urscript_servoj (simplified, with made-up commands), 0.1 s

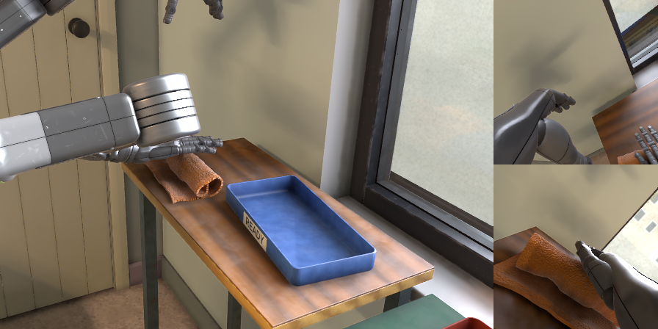R joints 111 9 -116 118 -155 92 -60, 511 29 11, 51 2 -86, 86 4 51, 27, tips 55 104 74, 26 141 100, 4 151 105, -18 145 97, -40 122 85. L joints 128 22 -74 76 -105 103 -123, 568 107 326, 2 0 -100, -99 -13 -2, 96, tips 15 12 123, 21 -106 124, 4 -106 125, -13 -107 122, -28 -104 102. Torso joints 183. Camera 139 -1012 534, 41 81 -41, 90 -43 4
right: servoj([1.9404, 0.1636, -2.0298, 2.0648, -2.7065, 1.6006, -1.0459])
right: rq_move(183)
right: set_thumb([0.055, 0.104, 0.074])
right: set_index([0.026, 0.141, 0.100])
right: set_middle([0.004, 0.151, 0.105])
right: set_ring([-0.018, 0.145, 0.097])
right: set_little([-0.040, 0.122, 0.085])
left: servoj([2.2341, 0.3876, -1.2904, 1.3257, -1.8271, 1.8023, -2.1550])
left: rq_move(0)
left: set_thumb([0.015, 0.012, 0.123])
left: set_index([0.021, -0.106, 0.124])
left: set_middle([0.004, -0.106, 0.125])
left: set_ring([-0.013, -0.107, 0.122])
left: set_little([-0.028, -0.104, 0.102])
set_torso([0.183])

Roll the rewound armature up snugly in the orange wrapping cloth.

right: servoj([1.8792, 0.1288, -2.1074, 2.0244, -2.8276, 1.6287, -0.9858])
right: set_thumb([0.055, 0.105, 0.075])
right: set_index([0.027, 0.143, 0.097])
right: set_middle([0.004, 0.154, 0.101])
